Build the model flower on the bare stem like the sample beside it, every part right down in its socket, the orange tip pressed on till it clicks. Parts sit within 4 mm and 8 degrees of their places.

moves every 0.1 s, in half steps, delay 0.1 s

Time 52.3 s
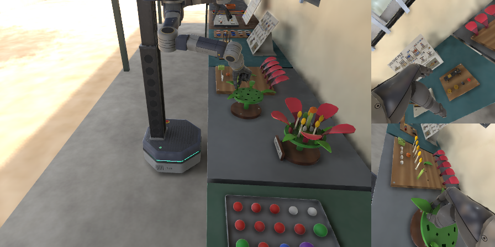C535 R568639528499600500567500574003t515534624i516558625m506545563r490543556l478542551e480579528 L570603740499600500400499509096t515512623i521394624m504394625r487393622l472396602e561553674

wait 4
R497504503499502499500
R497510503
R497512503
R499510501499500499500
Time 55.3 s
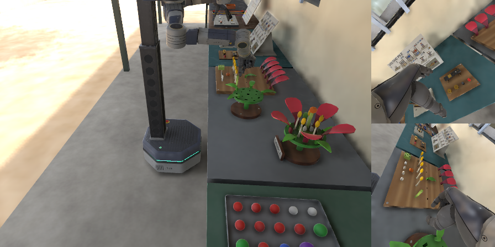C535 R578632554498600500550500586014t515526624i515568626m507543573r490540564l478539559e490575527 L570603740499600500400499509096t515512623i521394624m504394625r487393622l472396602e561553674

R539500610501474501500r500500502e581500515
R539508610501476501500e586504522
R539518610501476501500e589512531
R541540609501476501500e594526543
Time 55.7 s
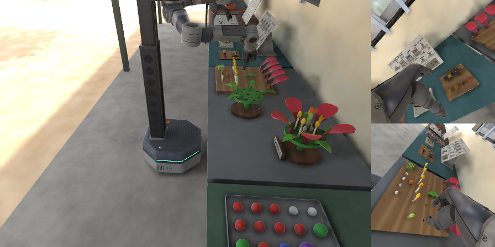C535 R587633578497600501533500595014t515526624i515568626m507543574r490540566l479539559e507575531 L570603740499600500400499509096t515512623i521394624m504394625r487393622l472396602e561553674

R541564609501474501500e591538555
R536580602501476501500e586544563
R533586591501480501500e576546568
R522578564500486500500e555542559
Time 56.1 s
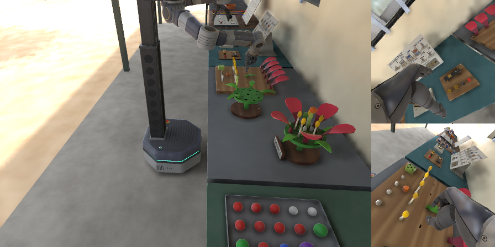C535 R596650603494600501513500599014t515526624i515568626m507543574r490540566l479539559e531585546 L570603740499600500400499509096t515512623i521394624m504394625r487393622l472396602e561553674

R511564538500492500500e531534543
R502540515500496497500
R499520504
R499506499
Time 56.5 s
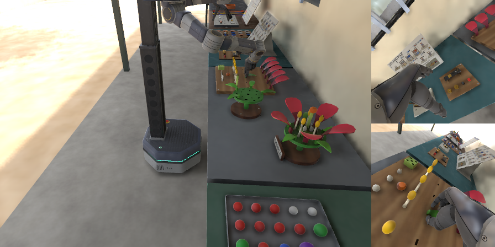C535 R598660609494600501509500600014t515526624i515568626m507543574r490540566l479539559e535589551 L570603740499600500400499509096t515512623i521394624m504394625r487393622l472396602e561553674

hold
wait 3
R497498500
hold
R496500499
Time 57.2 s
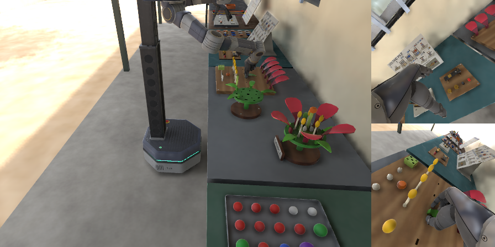C535 R598661608495600501509500600014t515526624i515568626m507543574r490540566l479539559e534590552 L570603740499600500400499509096t515512623i521394624m504394625r487393622l472396602e561553674

hold
hold
R499498501
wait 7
R499500501t500505500i500493500
hold
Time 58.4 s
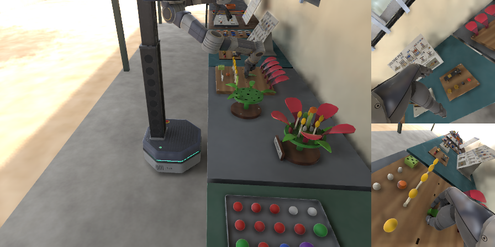C535 R598661608495600501509500600014t515526624i515568626m507543574r490540566l479539559e534590552 L570603740499600500400499509096t515512623i521394624m504394625r487393622l472396602e561553674

Rt500505500i501493500
Rt500504500i501493500
Rt500504500i501493500
Rt500504500i500496500
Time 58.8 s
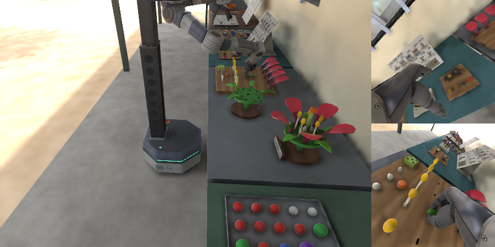C535 R598661608495600501509500600005t515532624i516560626m507543574r490540566l479539559e534590552 L570603740499600500400499509096t515512623i521394624m504394625r487393622l472396602e561553674

Rt500504499i501494498
Rt501508497i502490496m500500498r500500498l500500498
Rt501512496i502487495m500500497r500500497
Rm500500497r500500497l501500497
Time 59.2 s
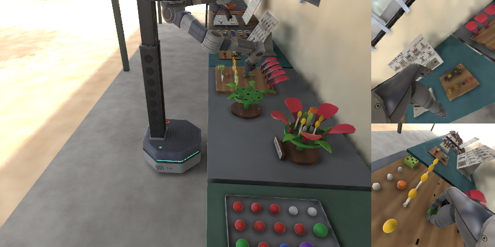C535 R598661608495600501509500600003t515533624i516557626m507543573r490540565l479539558e534590552 L570603740499600500400499509096t515512623i521394624m504394625r487393622l472396602e561553674

R497490500m500500497r500500497
R497478500m500500497r500500497l501501498
R499452499m500500497r500500497l500500498
R497428494500502500500e499462483
